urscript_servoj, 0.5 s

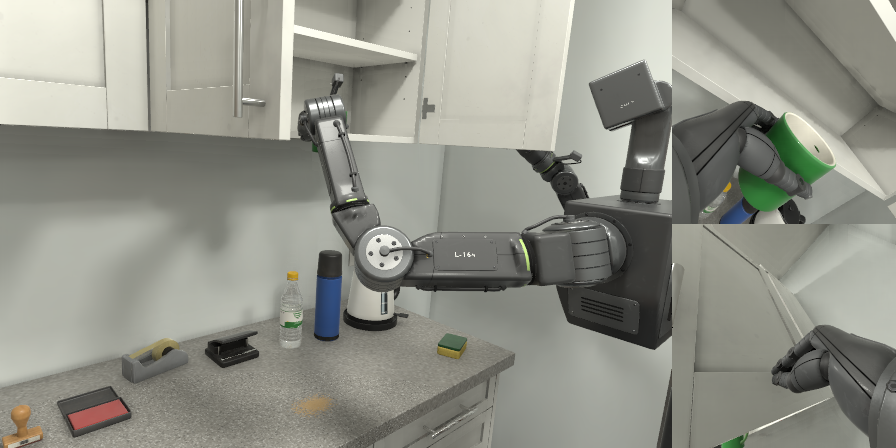R joints 34 48 3 135 64 -19 73, 414 -170 633, 22 95 20, 60 -29 74, 0, tips 12 34 105, 18 42 105, 3 41 105, -10 42 103, -24 44 92. L joints 75 49 -19 83 85 -64 72, 611 293 624, 34 -93 -14, -94 -34 1, 71, tips 12 6 105, 16 -79 107, 3 -78 106, -11 -78 103, -23 -76 92. Torso joints 885. Camera -218 990 599, 73 -65 -18, -66 -75 5
servoj([0.5984, 0.8305, 0.0570, 2.3509, 1.1255, -0.3281, 1.2771]) # right
rq_move(255) # right
set_thumb([0.012, 0.034, 0.105]) # right
set_index([0.018, 0.042, 0.105]) # right
set_middle([0.003, 0.041, 0.105]) # right
set_ring([-0.010, 0.042, 0.103]) # right
set_little([-0.024, 0.044, 0.092]) # right
servoj([1.3075, 0.8603, -0.3318, 1.4509, 1.4759, -1.1198, 1.2638]) # left
rq_move(29) # left
set_thumb([0.012, 0.006, 0.105]) # left
set_index([0.016, -0.079, 0.107]) # left
set_middle([0.003, -0.078, 0.106]) # left
set_ring([-0.011, -0.078, 0.103]) # left
set_little([-0.023, -0.076, 0.092]) # left
set_torso([0.885])

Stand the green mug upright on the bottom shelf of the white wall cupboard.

servoj([0.5986, 0.8321, 0.0553, 2.3491, 1.1275, -0.3261, 1.2756]) # right
rq_move(253) # right
set_thumb([0.013, 0.038, 0.104]) # right
set_index([0.017, 0.040, 0.105]) # right
set_little([-0.024, 0.045, 0.092]) # right
servoj([1.6652, 0.7241, -0.5015, 1.1535, 1.1108, -1.1307, 1.4081]) # left
rq_move(77) # left
set_thumb([0.013, -0.040, 0.102]) # left
set_index([0.017, -0.057, 0.107]) # left
set_middle([0.005, -0.058, 0.102]) # left
set_ring([-0.010, -0.070, 0.103]) # left
set_little([-0.023, -0.077, 0.091]) # left
